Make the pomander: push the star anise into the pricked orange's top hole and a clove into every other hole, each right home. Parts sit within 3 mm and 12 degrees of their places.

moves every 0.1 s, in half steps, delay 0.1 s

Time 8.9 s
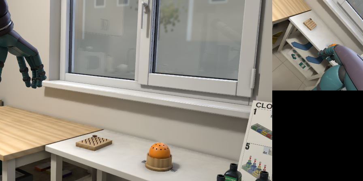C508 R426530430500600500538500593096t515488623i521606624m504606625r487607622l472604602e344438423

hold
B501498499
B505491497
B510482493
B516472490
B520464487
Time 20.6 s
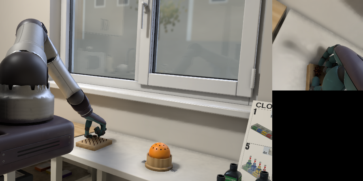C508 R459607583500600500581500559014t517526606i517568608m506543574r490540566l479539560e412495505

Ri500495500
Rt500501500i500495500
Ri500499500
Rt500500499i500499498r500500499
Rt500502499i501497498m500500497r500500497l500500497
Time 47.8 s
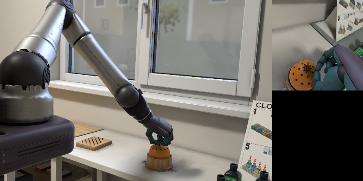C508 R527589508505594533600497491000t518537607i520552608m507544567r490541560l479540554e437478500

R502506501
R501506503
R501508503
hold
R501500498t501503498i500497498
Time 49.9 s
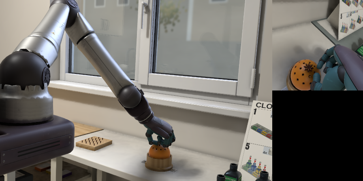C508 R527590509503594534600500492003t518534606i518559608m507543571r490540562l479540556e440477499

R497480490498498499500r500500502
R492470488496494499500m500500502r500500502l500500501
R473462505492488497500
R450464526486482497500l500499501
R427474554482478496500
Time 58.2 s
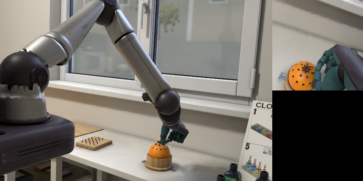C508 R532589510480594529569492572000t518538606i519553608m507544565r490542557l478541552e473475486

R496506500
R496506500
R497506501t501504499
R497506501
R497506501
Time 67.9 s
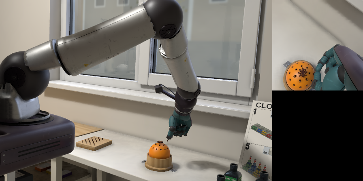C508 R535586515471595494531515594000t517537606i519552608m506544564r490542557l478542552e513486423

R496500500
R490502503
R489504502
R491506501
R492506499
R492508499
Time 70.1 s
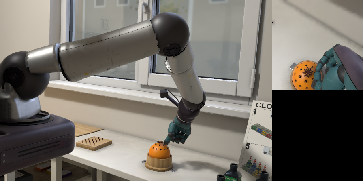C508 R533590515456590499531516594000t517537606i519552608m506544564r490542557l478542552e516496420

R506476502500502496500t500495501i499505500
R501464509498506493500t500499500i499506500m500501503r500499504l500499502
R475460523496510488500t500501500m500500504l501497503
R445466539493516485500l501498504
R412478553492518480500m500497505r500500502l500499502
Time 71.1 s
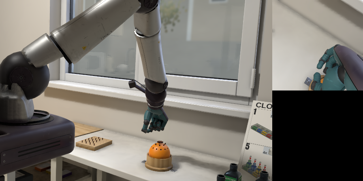C508 R513584528473596498550515585002t517535606i518560608m506542572r490541564l479539558e498467445

R422506539494516483500l500500501
R424506538495514485500m500501501
R425508536495514485500r500499501
R425510536494514483500
R422512537494514483500
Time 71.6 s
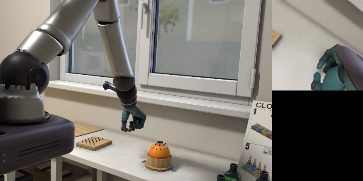C508 R496586537485599496561513578002t517535606i518560608m506543574r490541566l478539559e467458473

R419514540492516482500
R414516543492516480500
R406524546491518478500
R398530550491520478500e295586546
R404540548491520478500e317600533
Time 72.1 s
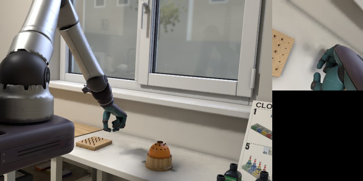C508 R479590546497600492571508570002t517535606i518560608m506544574r490540566l478539559e428465490

R417548540492518480500
R446550525494514483500
R470546512496510488500
R488530504
R496514499
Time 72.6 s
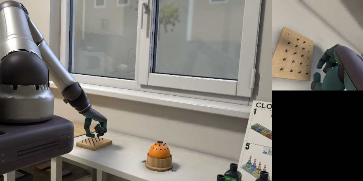C508 R463600554510599486580501560002t517535606i518560608m506544574r490540566l478539559e397486496

hold
hold
hold
R501508498
R501518496
R501522496
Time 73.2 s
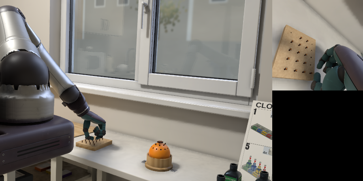C508 R463601554510599486580500559002t517535606i518560608m506544574r490540566l478539559e397486496

R500520496
R499512497
R499508497
hold
hold
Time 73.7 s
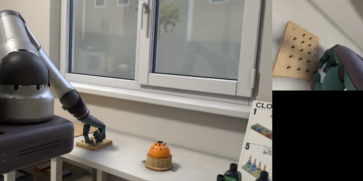C508 R463606554510599486580500559002t517535606i518560608m506544574r490540566l478539559e396490497

hold
Rt500504500i500495500
hold
hold
Ri501495500
Rt500501501i501495500
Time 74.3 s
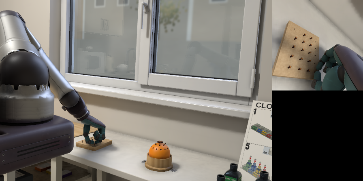C508 R463606554510599486580500559000t517538606i519555608m506544574r490540566l478539559e396490497

hold
Rt500500499i500499499
R501500498t500503497i500497497m500500498r500501498l501501499
Rt501503497m500500497r500500497l501501497
Rt501505498i501496498m500500497
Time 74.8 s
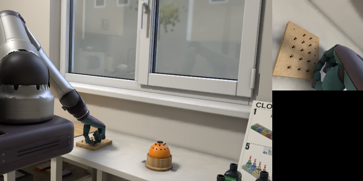C508 R463606554510599486580500559000t517538606i519553608m506544573r490540565l479539559e396490497

Rt501504499i501497499m500500497r500500497
Rt500503499i500498499m500500497r500500497l500500498
Rm500500497
Rr500501498l500501499
Rt501503499
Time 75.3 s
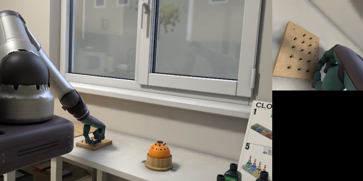C508 R463606554510599486580500559000t517538606i519553608m507544568r490540561l479540555e396490497

R501494498
R501488498
R501476496498502499500
R504466495498504499500
R519454490494510500500
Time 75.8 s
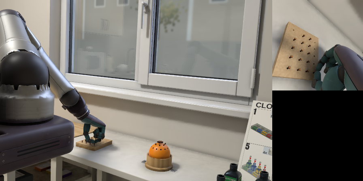C508 R463604554510599486581500559000t517538606i519553608m507544568r490541560l479541555e396489497

R536444483490516503500
R565440473488522504500
R588442464485526505500
R604450455483528505500
R612456452482530504500
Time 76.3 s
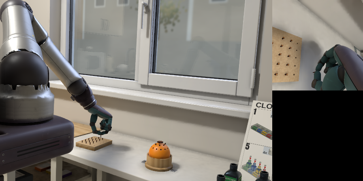C508 R472593550506597478587505549000t517538606i519553608m507544568r490541560l479541555e404480496

R615462449482530504500
R617466449482530504500
R617468449482530504500
R617472447482530504500
R617474447482530504500
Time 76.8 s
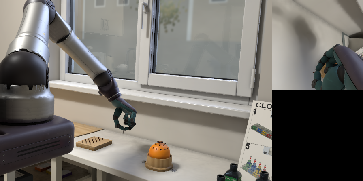C508 R496585539497594465595513527000t517538606i519553608m507544568r490541560l479541555e422477499

R618478446483530505500
R617482443483528505500
R614488440483528505500
R602500442484526503500
R585514444484524503500
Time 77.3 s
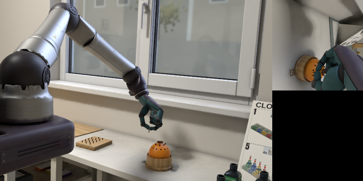C508 R521581528485588455598519504000t517538606i519553608m507544568r490541560l479541555e441481502

R553526454489520502500
R526530465491514501500
R508522479496508500500
hold
R500502496
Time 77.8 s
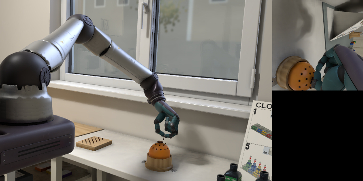C508 R532585519477584450597520489000t517538606i519553608m507544568r490541560l479541555e451489504

hold
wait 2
R499502497
R495504496
R496508494
R496508494
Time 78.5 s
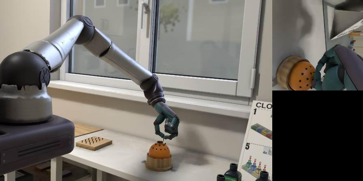C508 R531586518477583450597520488000t517538606i519553608m507544568r490541560l479541555e451490505

R498508493501502503500
R498508493502504507500
R498508493501504509500
R500508494
R500508494500502504500
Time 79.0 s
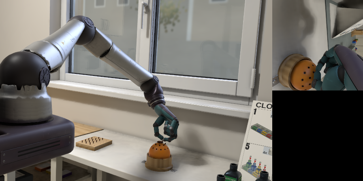C508 R530588518474583451597523487000t517538606i519553608m507544568r490541560l479541555e453490504

R498506495
R498506495
R498506495
hold
hold
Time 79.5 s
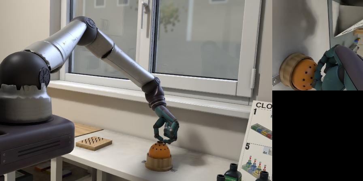C508 R530589517472583451596525486000t517538606i519553608m507544568r490541560l479541555e454491504

R501498498
Rt501504497
Ri500498499l500500499
Rm500500499r500501499
hold
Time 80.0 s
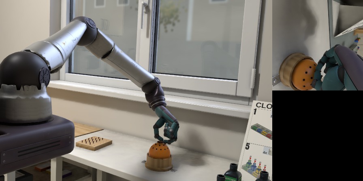C508 R530589517472583451596525486000t518538606i519553608m507544568r490541560l479541555e454491504

hold
Rt500503498
Rt500502499i500499500
Rt500499500i500501500
Rt500497500i500503500
Rt500495501i499505500
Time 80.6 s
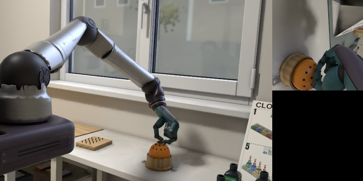C508 R530589517472583451596525486000t517538606i519553608m507544567r490542559l478541554e454491504

Rt500497500i499506500m500500502r500499502l500500501
Rm500499503r500500502l501499503
Rm500498504r500500502l500499504
Rm500499504r500500502l500499504
R500494500r500500502l500499502
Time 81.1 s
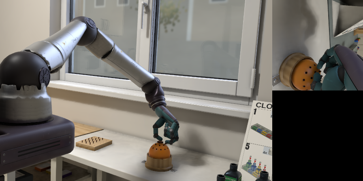C508 R530589517472583451596525486002t517534606i518560608m507543570r490542562l479540556e454491504

R502490501r500500502l500500502
R504480508503498499500m500501502r500500502l501500501
R503470514504494500500
R488464532507488498500
R466464551510482497500r500499501
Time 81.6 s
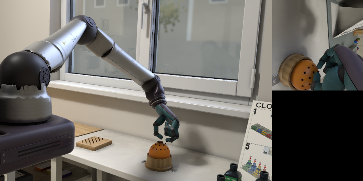C508 R531587518473583452596524487002t517534606i518560608m507543573r490541564l479539559e454489504

R440474570513478494500
R421486582515474493500r500499501
R409498586517472494500
R402504585519470494500
R401510583519470494500
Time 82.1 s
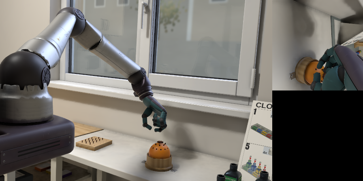C508 R517582535485589457598521508002t517534606i518560608m507543574r490540566l479539559e439483503

R399512582519472494500
R400516580517472494500
R400516580517472494500
R401520578517470494500
R401522578519470494500
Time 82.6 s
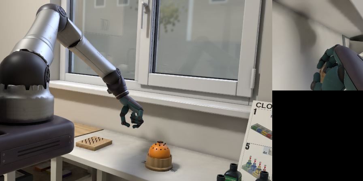C508 R498585552496594465595515529002t517534606i518560608m507543574r490540566l479539559e427482503

R401528577519470494500
R401532577519472494500
R410540569517474495500
R422546561515476495500
R444550541512480496500
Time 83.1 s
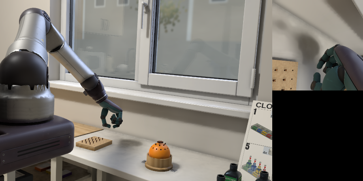C508 R476593570507598479586505551002t517534606i518560608m507543574r490540566l479539559e412489503

R465548525511484498500
R484536509507490498500
R496520500504494500500
hold
hold
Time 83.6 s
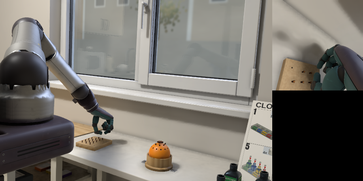C508 R470601575510598485581500559002t517534606i518560608m507543574r490540566l479539559e408494504

hold
R501506498
R501514498
R501520498
R501518498
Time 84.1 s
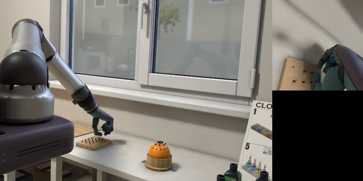C508 R470603575510598486580500559002t517534606i518560608m507543574r490540566l479539559e408495505

R501514498
R501508498
hold
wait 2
Rt500504501i501495500
hold
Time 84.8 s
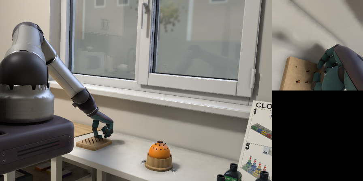C508 R470605576510598486581500559002t517534606i518560608m507543574r490540566l479539559e408497506

Rt500504500i501495499
Ri500495500
Ri500495500
Rt500497500i500499500
Rt500500499i500499498m499500499r500500499l500500499
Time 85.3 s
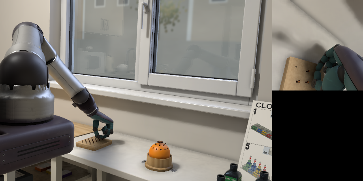C508 R470605576510598486581500559000t517538607i519553609m507543574r490540566l479539559e408497506

Rt501502498i501498497m500500497r500500497l500500497
Rt501505498i501496498
Rm500500497r500500497
Rm500500497r500500497l501501498
Rt500504498m500500497l501501498
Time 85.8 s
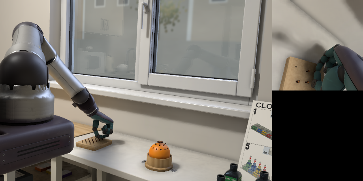C508 R470605576510598486581500559000t518538606i519552607m507543571r490540563l479539557e408497506

Rm500500497r500500497l501501498
Rm500500497l500500498
R501498496
R501492496m500501498r499501498l500501498
R501482496
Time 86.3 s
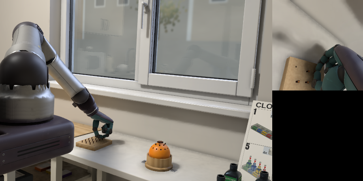C508 R470605576510598486581500559000t518538606i519552608m507543566r490540559l479540554e408497506

R501470496
R508458490498500499500m500500499r500502499
R520448482494500498500
R539440463492502497500
R561440444490502498500
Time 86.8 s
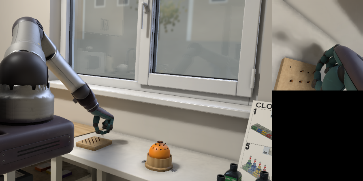C508 R471599574511598485580500559000t518538606i519552608m507544565r490542557l479541552e409492504

R578444427488504498500
R587450419488504498500
R591458414486504497500
R591464414488502498500
R592468412487502495500
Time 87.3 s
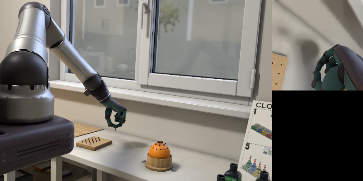C508 R487588560512597477582504557000t518538606i519552608m507544564r490543557l479541552e416480500

R592470412489502496500
R593472411487504495500
R595476411488504498500
R593480409488504498500
R593486409488502498500
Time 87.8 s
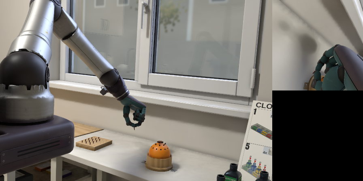C508 R509582540514593467583507555000t518538606i519552608m507544564r490543557l479541552e429472496

R586496412489502496500
R575510417489502496500
R557520432491502497500
R538528448492502497500
R521526467
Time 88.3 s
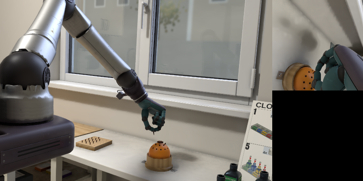C508 R525582522515590459584510553000t518538606i519552608m507544564r490543557l479541552e438472497

hold
hold
hold
hold
R501502498
R501506498
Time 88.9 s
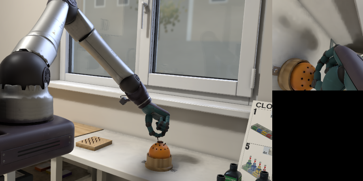C508 R527585520516589458585510552000t518538606i519552608m507544564r490543557l479541552e439474498

R501508496
R502510494
R503508492504500501500
R503508491511500504500
R504506489517500506500
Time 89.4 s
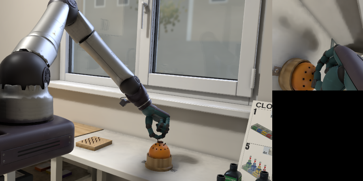C508 R527587519516589458585510552000t518538606i519552608m507544564r490543557l479541552e439475498

R502506488521500508500
R502506490517500506500
R501506492
R502506494t501503499i501495497
R502506494
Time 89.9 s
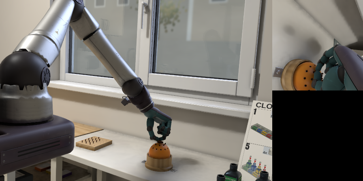C508 R527589518512594469584507553000t518538606i519552608m507544564r490543557l479541552e444472495

R500506494
hold
R501498498
hold
hold
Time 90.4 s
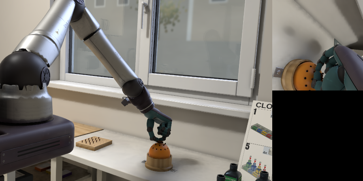C508 R528589518512594469584507553000t518537606i520552607m507544564r490543557l479541552e445472495

hold
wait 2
Rt500502499i500498499
R499496497t500501500i500499500
R497492501t500498500i500502500
R497486503t500496500i500504500
